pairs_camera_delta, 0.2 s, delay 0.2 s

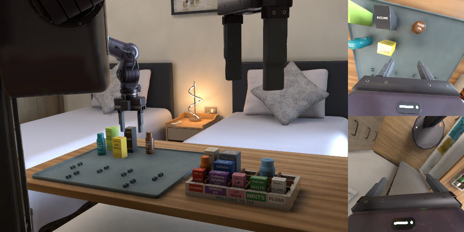R 92 -50 472, 4 98 19, -20 -18 96, 110. L -160 48 1484, 4 98 18, 93 3 -36, 64. Base. Camera 448, -4 -98 -19

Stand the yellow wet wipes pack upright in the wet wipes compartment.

R: position x=+0 y=+0 z=+0 rotation rx=+0.1 ry=+0.0 rz=+0.0 | L: position x=-54 y=+4 z=+44 rotation rx=+0.6 ry=+10.0 rz=+2.0 | base forward=+0 left=+0 turn_left=+0.0
